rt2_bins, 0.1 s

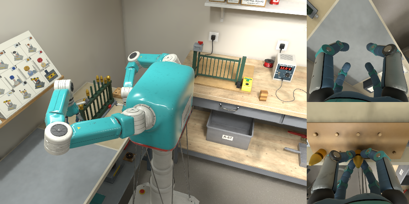R 271 -122 39, 1 0 -100, -71 -70 -1, 16, tips 0 -16 123, 16 0 123, 0 14 123, -13 0 124. L 367 278 299, -1 0 -100, -100 -7 1, 50, tips 0 32 123, 32 0 123, 0 -32 123, -32 0 123. Base. Camera -338 1038 1132, 29 -75 -59, -94 -35 -1

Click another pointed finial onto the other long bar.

0 127 128 139 128 128 128 255 128 134 124 119 128 121 128 119 121 137 128 121 128 128 128 128 128 128 153 128 128 128 128 128 128 128 128 128 128 128 128 128 128 128
